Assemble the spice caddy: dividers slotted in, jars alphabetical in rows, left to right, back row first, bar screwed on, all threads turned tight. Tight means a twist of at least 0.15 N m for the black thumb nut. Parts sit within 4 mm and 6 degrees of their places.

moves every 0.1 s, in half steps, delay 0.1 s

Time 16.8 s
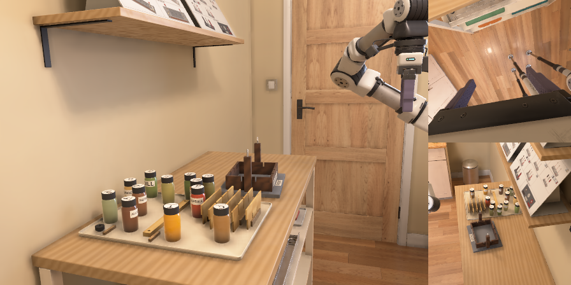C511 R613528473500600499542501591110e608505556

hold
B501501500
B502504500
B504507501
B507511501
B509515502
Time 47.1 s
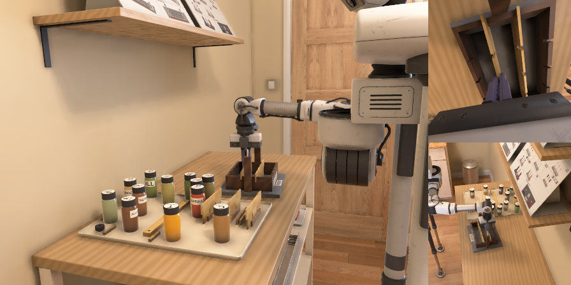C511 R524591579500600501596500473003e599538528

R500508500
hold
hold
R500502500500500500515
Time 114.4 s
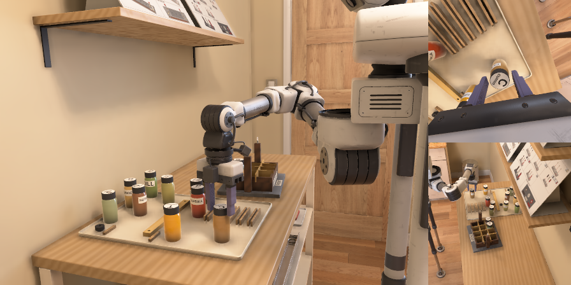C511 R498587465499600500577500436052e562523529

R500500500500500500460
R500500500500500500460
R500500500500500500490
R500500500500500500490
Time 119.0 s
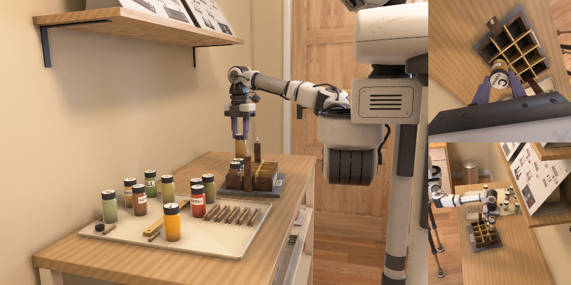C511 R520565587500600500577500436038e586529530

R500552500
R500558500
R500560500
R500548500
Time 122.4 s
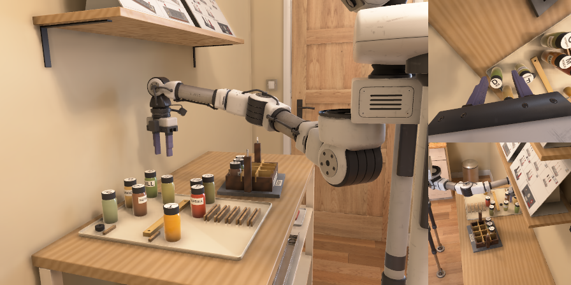C511 R448571558500600500574500433052e530530522

R466528487
R487520497
hold
hold
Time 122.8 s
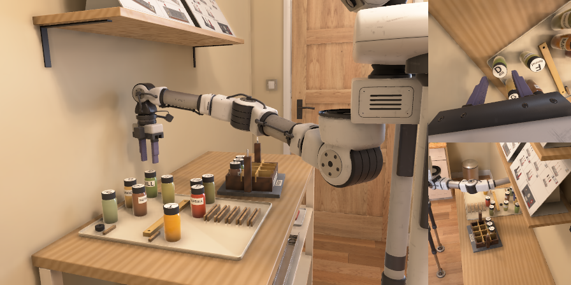C511 R439576554500600500573499432052e520533517

hold
hold
R499514498
R499530498
R499544498
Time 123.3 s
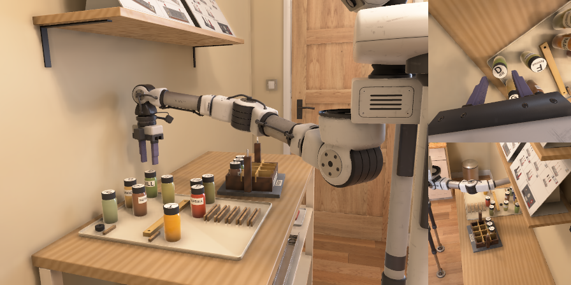C511 R439577554500600500573500432052e521533518

R500548500
R500542500
R500530500
hold
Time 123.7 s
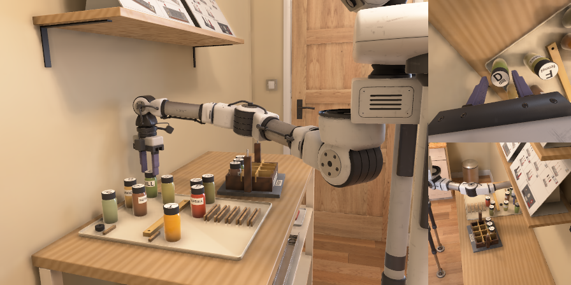C511 R439586554500600500573500432052e522538520

hold
R500500500
hold
R500500500500500500460
R500500500500500500460
R500500500500500500460
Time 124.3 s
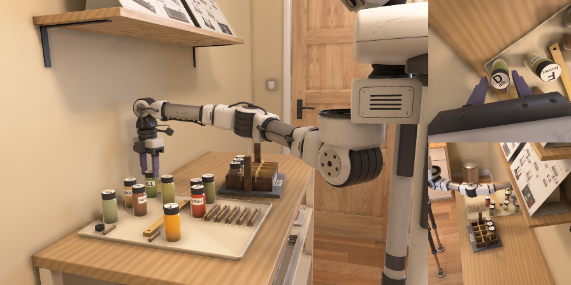C511 R439588554500600500573500432052e522538520

R500500500500500500460
R500500500500500500490
R500500500500500500490
R500500500500500500490
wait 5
R500478500
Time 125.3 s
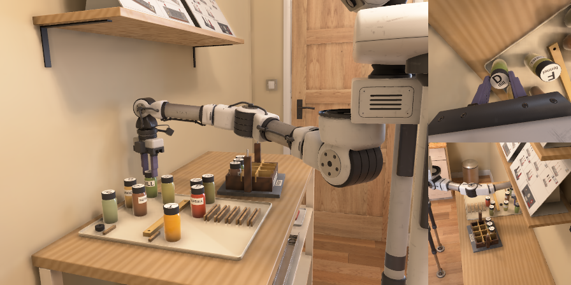C511 R439587554500600500574500432038e522538520

R501454502
R509432505
R525428511
R550440526
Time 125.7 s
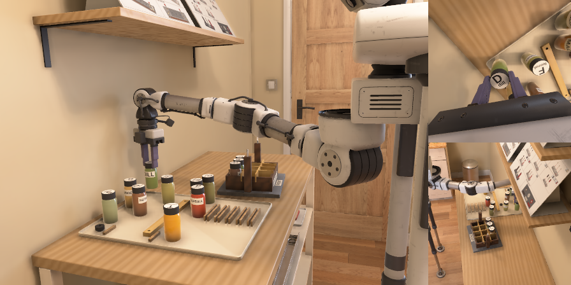C511 R440577554500600500573500432038e522534519

R574460540
R589474548
R593478550500500500500
R593480550
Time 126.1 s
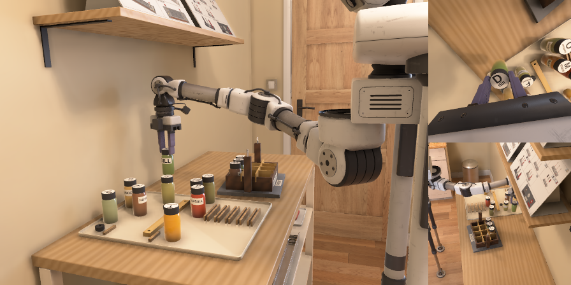C511 R456569563500600500573500432038e534530524

R593480550
R593480550
R593478550
R593478550
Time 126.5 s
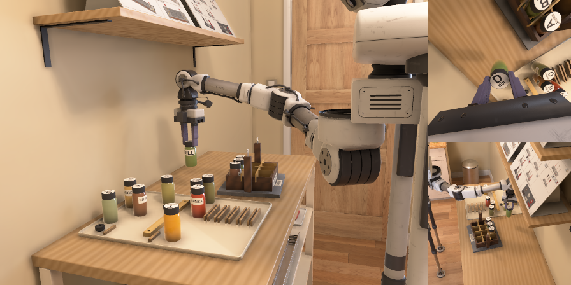C511 R476565573500600500573500432038e550527529

R593480550
R592480551
R593480553
R595482551
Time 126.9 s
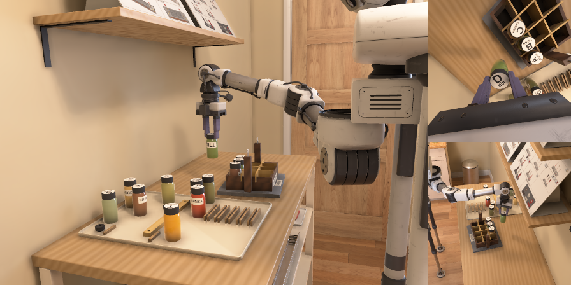C511 R495561584500600500573500432038e563526530

R593484550
R591490550
R584496545
R568500535
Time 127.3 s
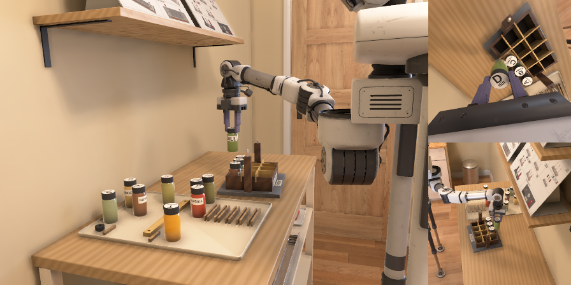C511 R515558595500600500573500432038e572524530

R546502524
R520502512
R507500505
hold
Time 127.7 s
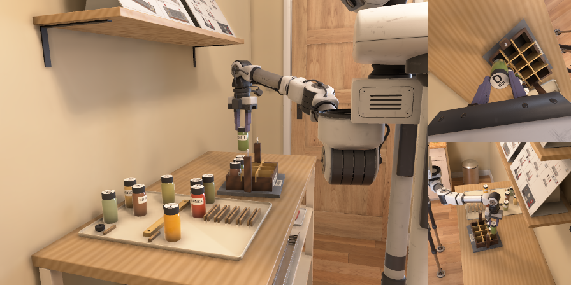C511 R523559599500600500573500432038e576525530

hold
hold
R502520499
R502540499
R502550499
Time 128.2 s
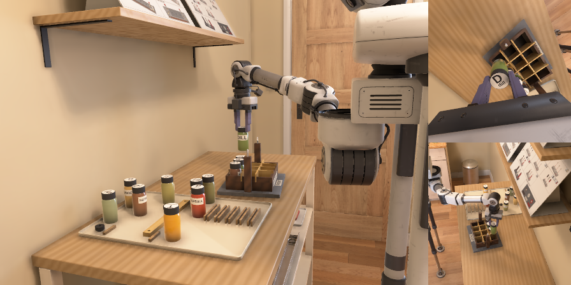C511 R523560599500600500573500432038e576525530

R500546500
R500548500
R500552500
R500558500
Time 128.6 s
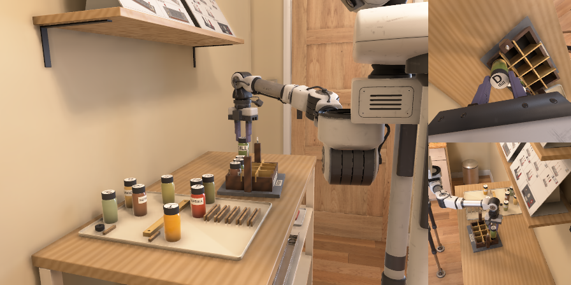C511 R523570599500600500573500432038e580531531

R500558500501500502500
R500548500
R502534499
R500518500
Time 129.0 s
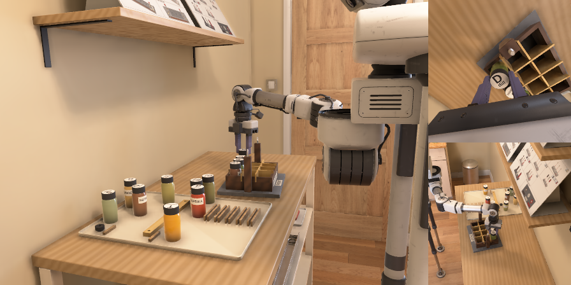C511 R523582599500600500573500432038e583536532

R500508500
R500502500
hold
hold
R500502500500500500514
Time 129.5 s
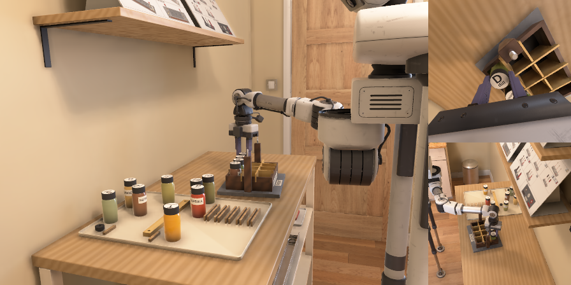C511 R524585599500600500573501432038e584538532

hold
hold
hold
hold
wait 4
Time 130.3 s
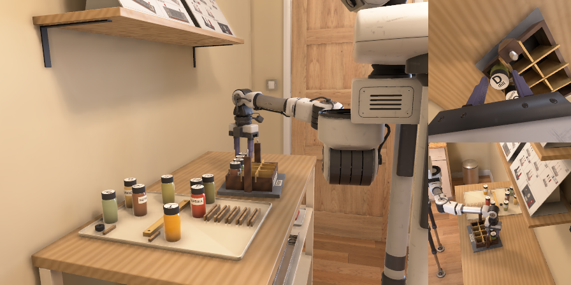C511 R524585599500600500573501432052e584538532

hold
R500474500
R496450498
R482440484500498500500
R466450468499494498500
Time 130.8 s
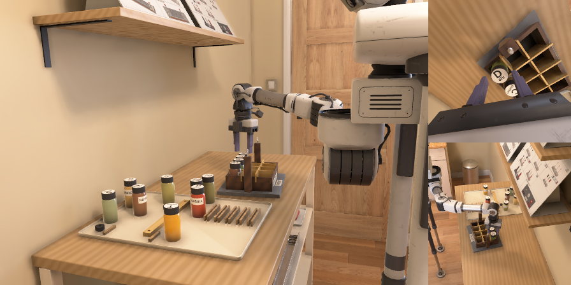C511 R523578599499600500574501432052e583535532

R444468448500488500500
R427486431500486500500
R419494424500486500500
R415496423500484500500
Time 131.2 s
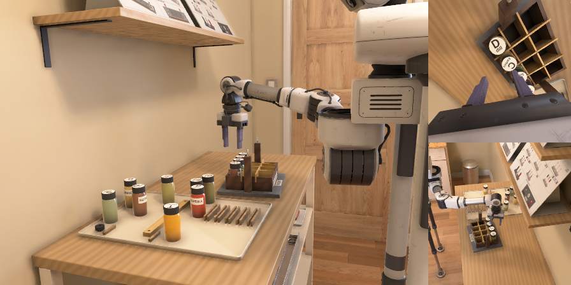C511 R510572587500600501579501438052e580531531

R415498423500484500500
R415498423499484498500
R415498423497484500500
R416498421498484501500
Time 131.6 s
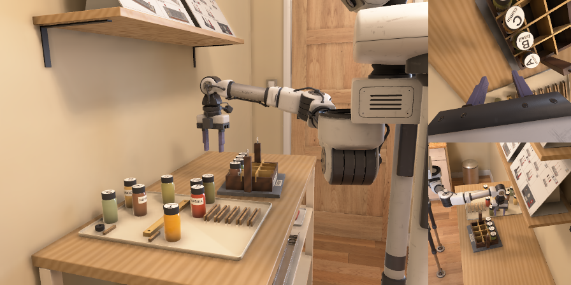C511 R492572570500600500585500448052e574530532

R416498421500484500500e448504499
R415496423500484500500
R415498423498484501500
R415498423498484501500
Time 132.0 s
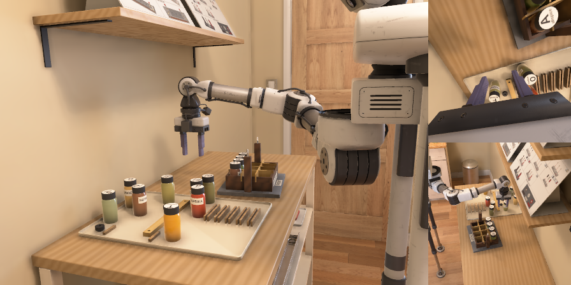C511 R474571554500600500591500458052e562530531

R419502424500486500500
R425508432500486500500
R448520453500490500500
R471528475500494500500
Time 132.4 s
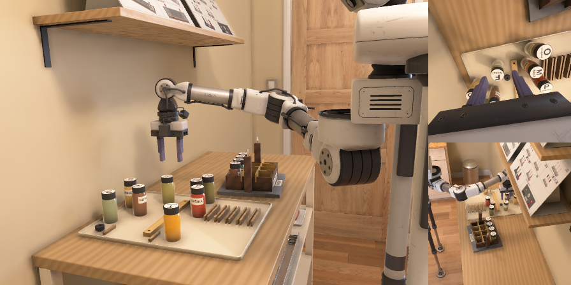C511 R458572538500600500595500468052e548530529

R490522491
hold
hold
hold
hold
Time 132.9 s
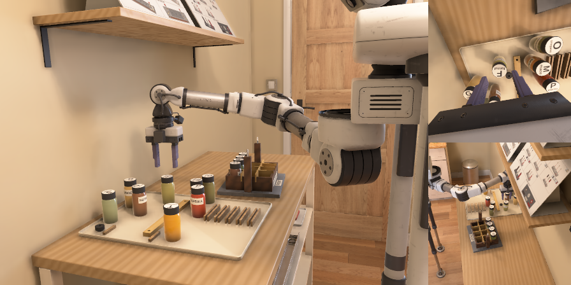C511 R456576536500600500595500470052e544532528

R500514500
R500528500
R500542500
R500548500
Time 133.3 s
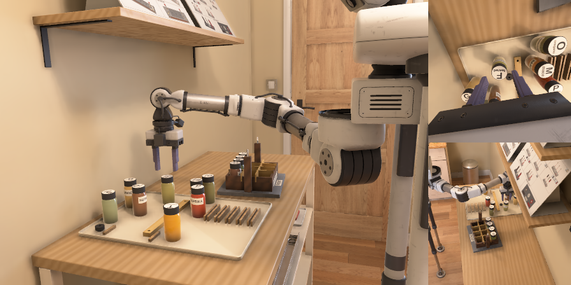C511 R456580536500600500595500470052e545533529

R500542500
R500528500
R500514500
hold
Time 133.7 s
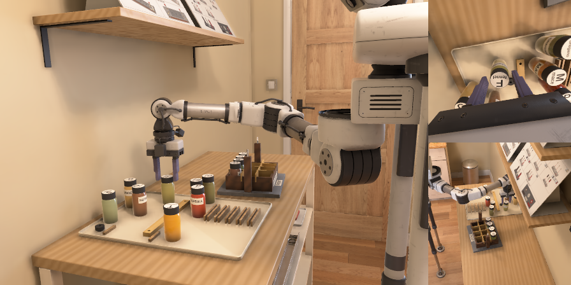C511 R456587536500600500595500470052e545537530

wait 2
R500500500500500500460
R500500500500500500460
R500500500500500500460
R500500500500500500460
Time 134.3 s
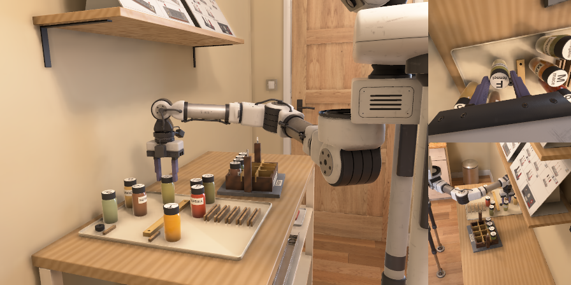C511 R456588536500600500595500470039e545538530

R500500500500500500490
R500500500500500500490
R500500500500500500490
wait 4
R500478500
R501452502
R510430509501496502500
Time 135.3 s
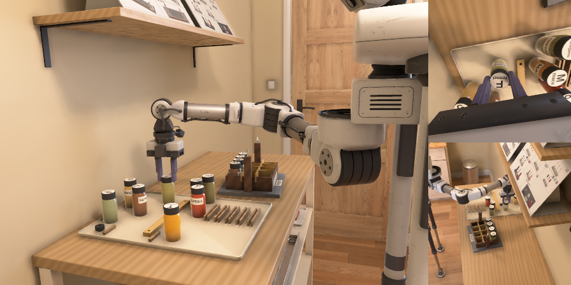C511 R456586536500600500595500470038e545537530

R525424518500490500500
R551430533498482501500
R571444545500476500500
R583454550500472500500
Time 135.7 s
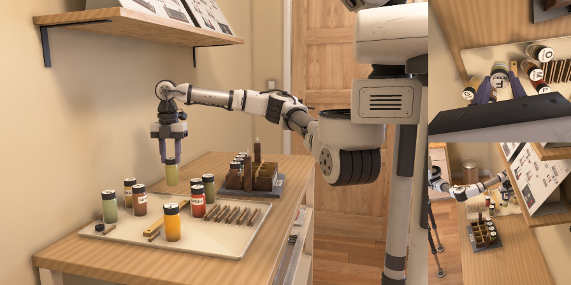C511 R461571540500600500597500477038e550530529

R587456548500470500500e572474502
R590456542500470500500e577462496
R593456537499470498500e575468493
R593456534499470498500
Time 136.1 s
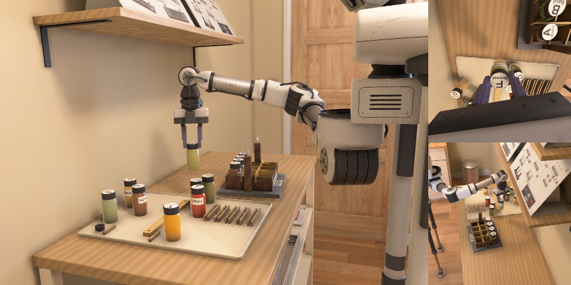C511 R479562550499600500600501498038e565525530

R594456529500470500500
R596456524500470500500
R598458520500470500500
R599462516500470497500e575478477
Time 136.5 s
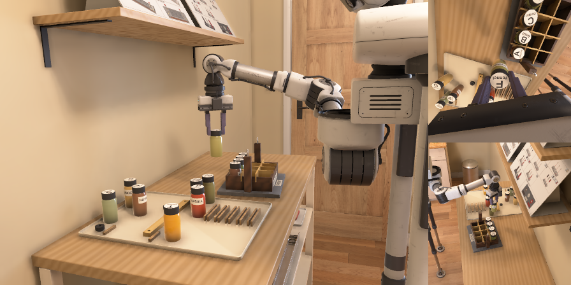C511 R499553557499600500598501520038e581522528

R598468512500470497500e575468469
R588480505499474498500e568482472
R571500504498480501500
R544532503500488500500
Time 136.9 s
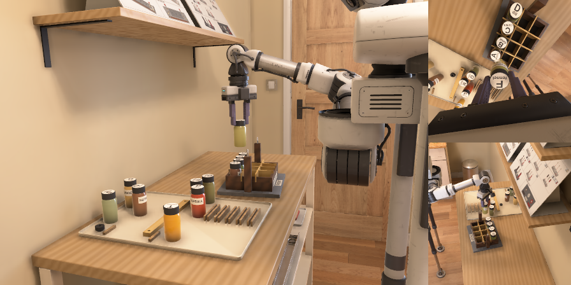C511 R520546559500600500591500540038e597517523

R521558501500494500500
R507560499
R500546500
R500524500
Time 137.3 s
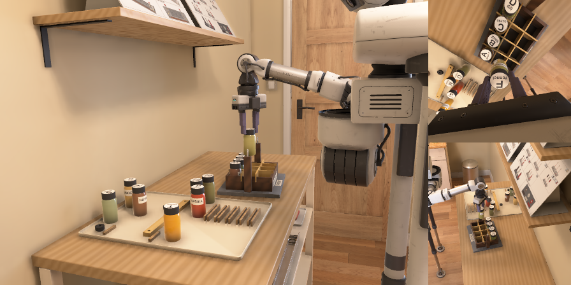C511 R526556560499600500589501546038e604524522

R500508500
hold
hold
hold
R497518500e502490496
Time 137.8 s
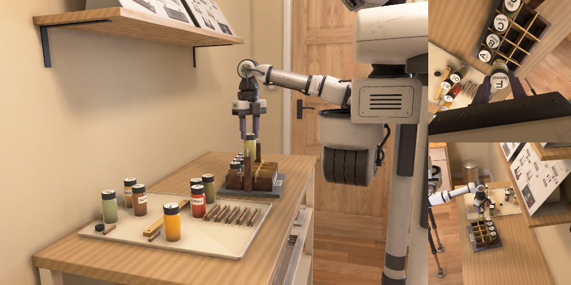C511 R526559560499600500589501546038e605525523

R496538498e506484492
R499548498e506494495
R500548500500500500500e504512502
R500550500
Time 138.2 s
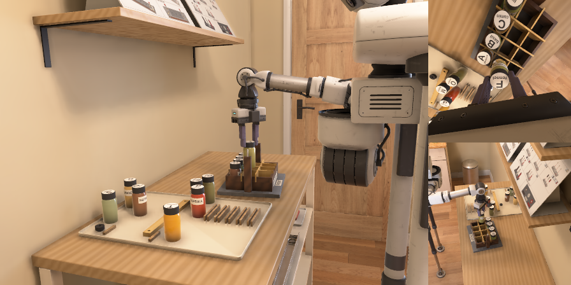C511 R525567560500600500589500546038e606524522

R499552498
R500556500
R500558500
R500548500
